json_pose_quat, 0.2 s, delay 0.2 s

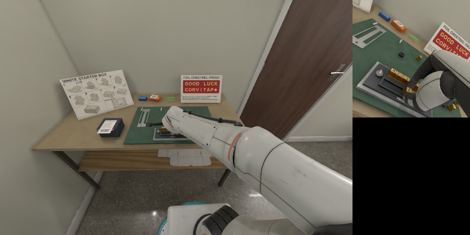R 523 153 70, 14 1 -99, 99 -8 14, 0, tips 21 51 176, 23 81 177, 10 64 89, -14 60 80, -31 59 73. Base. Head -3 40. Camera 26 153 590, 77 -3 -64, -4 -100 0
{"arm": {"position": [0.523, 0.153, 0.070], "rotation": [0.043, 0.732, 0.678, 0.056], "gripper": 0.000, "thumb": [0.021, 0.051, 0.176], "index": [0.023, 0.081, 0.177], "middle": [0.010, 0.064, 0.089], "ring": [-0.014, 0.060, 0.080], "little": [-0.031, 0.059, 0.073]}, "base": [0.000, 0.000, 0.000], "head": [-0.044, 0.697]}

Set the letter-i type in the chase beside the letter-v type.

{"arm": {"position": [0.527, 0.150, 0.066], "rotation": [0.030, 0.732, 0.681, -0.008], "thumb": [0.023, 0.064, 0.172], "index": [0.024, 0.070, 0.173], "little": [-0.030, 0.059, 0.074]}}
